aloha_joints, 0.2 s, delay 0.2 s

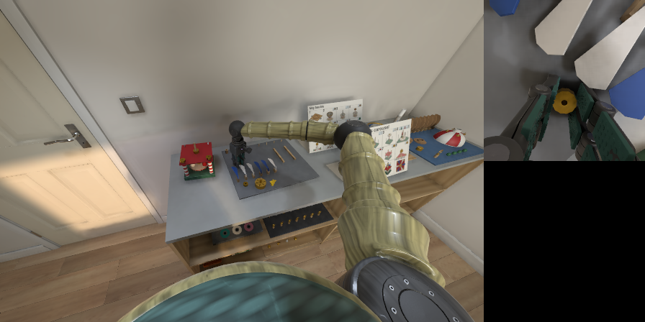R joints 87 47 81 94 87 79 27, 794 -258 833, -1 -1 -100, -35 94 -1, 23. Torso joints 637. Base. Head -21 42. Camera 129 -30 1491, 69 -26 -68, -35 -94 0
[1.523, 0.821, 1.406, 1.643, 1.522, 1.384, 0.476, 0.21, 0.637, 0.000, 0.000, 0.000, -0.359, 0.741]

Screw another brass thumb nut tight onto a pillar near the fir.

[1.609, 0.809, 1.441, 1.648, 1.587, 1.473, 0.339, 0.00, 0.633, 0.000, 0.000, 0.000, -0.359, 0.741]
